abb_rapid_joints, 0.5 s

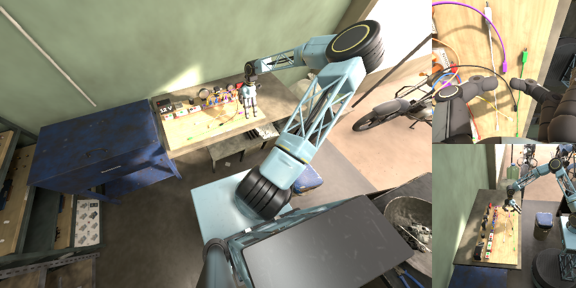R joints 61 55 53 101 131 -53 12, 674 -264 97, -1 7 -100, -100 -1 0, 20, tips 0 -23 158, 30 125 157, 0 20 160, -30 125 157. Torso joints 555. Camera 4 180 851, 49 -17 -86, -33 -94 0
MoveAbsJ [61.4,54.5,53.3,101.1,131.2,-53.3,11.7], vmax, fine, tool0;
g_MoveTo 19.7;
Set_thumb [0.0,-22.7,157.6];
Set_index [30.3,124.6,156.8];
Set_middle [0.0,20.3,160.2];
Set_ring [-30.3,124.5,157.2];
Set_torso [555.0];

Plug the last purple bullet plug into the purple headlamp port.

MoveAbsJ [61.9,55.1,53.3,101.0,131.3,-53.0,11.4], vmax, fine, tool0;
g_MoveTo 21.7;
Set_thumb [0.0,-23.3,158.1];
Set_index [30.3,124.7,156.7];
Set_middle [0.0,21.8,160.2];
Set_ring [-30.3,124.5,157.4];
